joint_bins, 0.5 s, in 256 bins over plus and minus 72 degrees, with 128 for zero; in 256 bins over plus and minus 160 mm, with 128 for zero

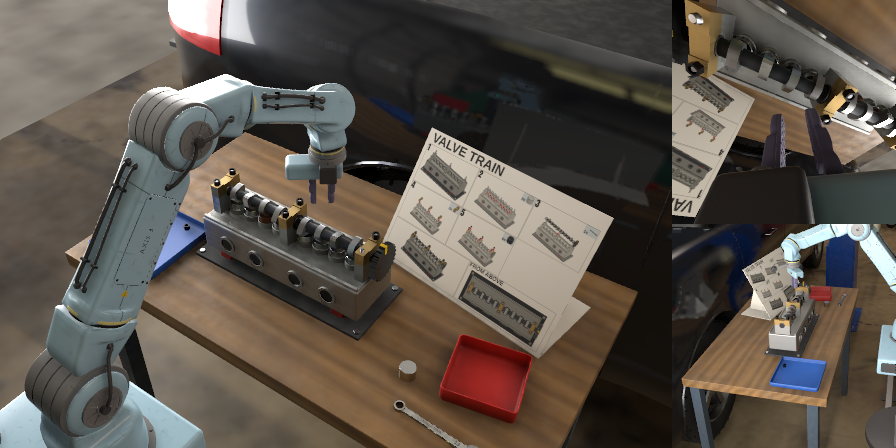R joints 4 32 -3 83 -20 77 113, 616 -58 234, 0 0 -100, -61 79 0, 22. Torso joints 493. Base. Camera -224 -666 1030, 63 44 -64, 57 -82 0

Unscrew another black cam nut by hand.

139 139 115 118 137 130 164 78 128 128 128 128
